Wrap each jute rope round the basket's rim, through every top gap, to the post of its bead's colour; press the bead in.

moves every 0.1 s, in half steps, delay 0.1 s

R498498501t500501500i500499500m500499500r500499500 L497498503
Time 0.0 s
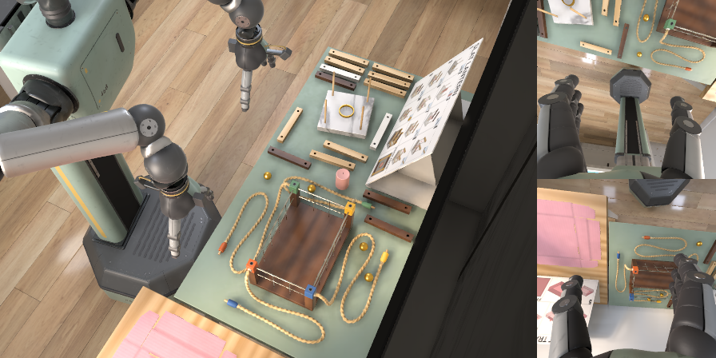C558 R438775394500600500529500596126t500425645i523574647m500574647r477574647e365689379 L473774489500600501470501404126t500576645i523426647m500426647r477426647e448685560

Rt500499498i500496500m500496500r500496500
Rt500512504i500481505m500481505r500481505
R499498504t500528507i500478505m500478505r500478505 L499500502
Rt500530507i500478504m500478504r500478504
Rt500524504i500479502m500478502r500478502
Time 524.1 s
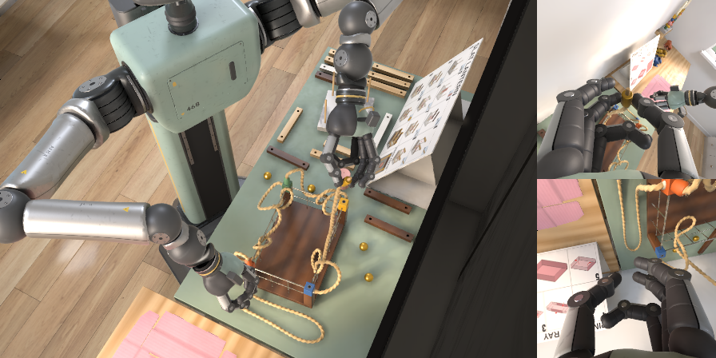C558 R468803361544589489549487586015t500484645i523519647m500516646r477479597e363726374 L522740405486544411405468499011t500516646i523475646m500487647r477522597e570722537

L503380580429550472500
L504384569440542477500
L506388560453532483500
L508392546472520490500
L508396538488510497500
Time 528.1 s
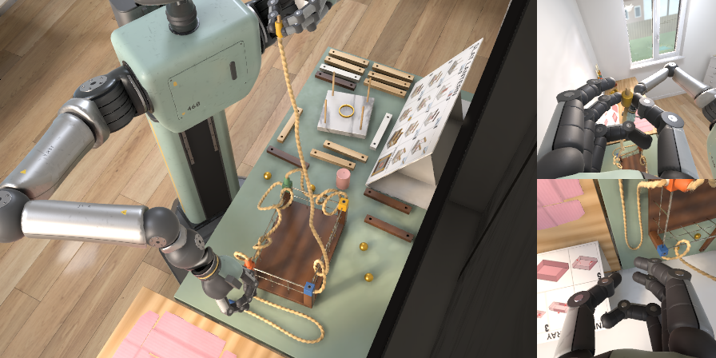C558 R468803360544589489550486586015t500484645i523519647m500516646r477479597e363726374 L490677435443512418423527557011t500515646i523475646m500487647r477522597e565715546

L388502509501514475500
L430500506500508484500
L476500504
hold
hold
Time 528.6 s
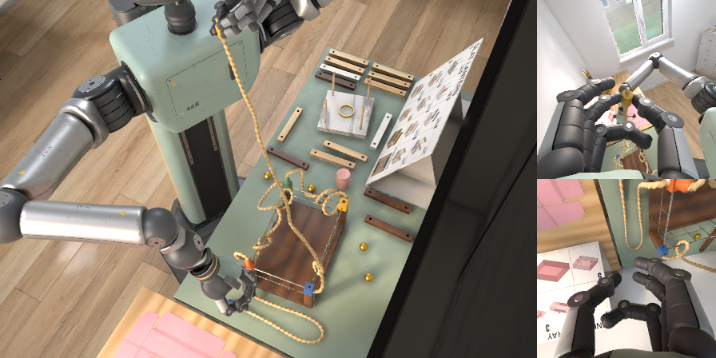C558 R468803360545589489550486586015t500484645i523519647m500516646r477479597e363726374 L467678436440522423433538564011t500515646i523475646m500487647r477522597e560701537

hold
hold
L498498501
hold
hold
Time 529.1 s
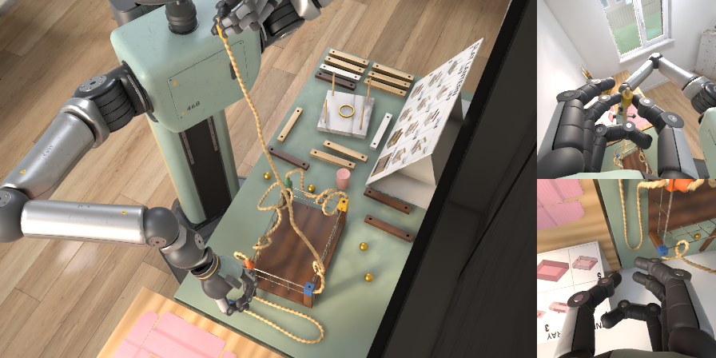C558 R468803360544589489550486586015t500484645i523519647m500516646r477479597e363726374 L468678437440522424433538564011t500515646i523475646m500487647r477522597e560701537

hold
hold
hold
hold
hold
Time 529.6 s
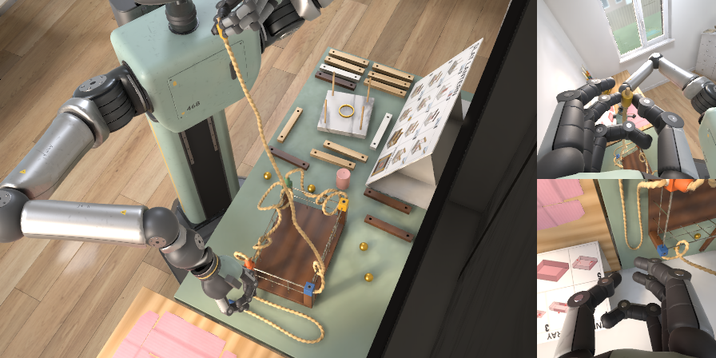C558 R468803360544589489550486586015t500484645i523519647m500516646r477479597e363726374 L468678437439522424433538564011t500515646i523475646m500487647r477522597e560701537

hold
hold
hold
hold
hold
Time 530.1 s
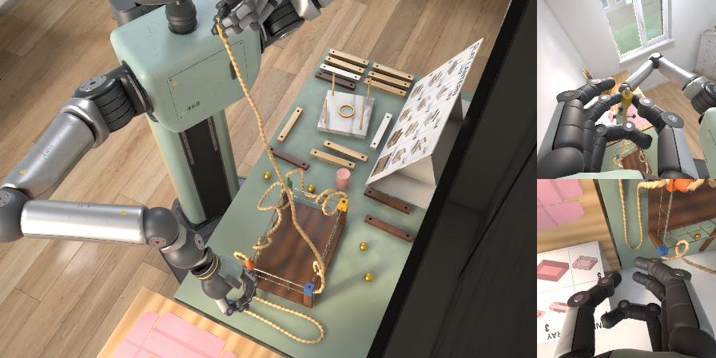C558 R468803360544589489550486586015t500484645i523519647m500516646r477479597e363726374 L468678437440522423433538564011t500515646i523475646m500487647r477522597e560701537

hold
hold
L503490528496502501500
L507482552493504502500
L509478565491502502500
L508480560491502502500
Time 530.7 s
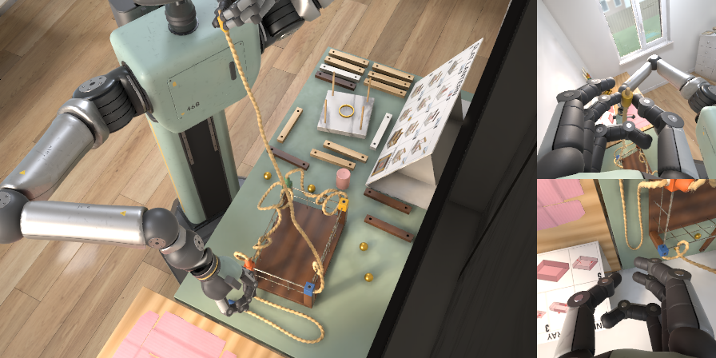C558 R468803360544589489550486586015t500484645i523519647m500516646r477479597e363726374 L469676441438520424434539564011t500515646i523475646m500487647r477522597e561704541

L504488536
hold
L496500499
L496500499
hold
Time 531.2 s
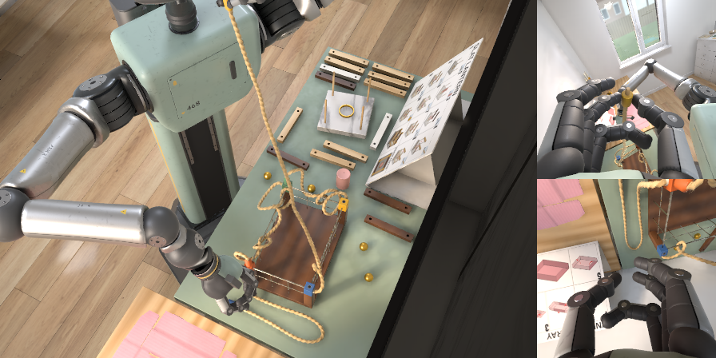C558 R468803360544589489550486586015t500484645i523519647m500516646r477479597e363726374 L470674449438516424434541563011t500515646i523475646m500487647r477522597e562708546

hold
hold
hold
hold
hold
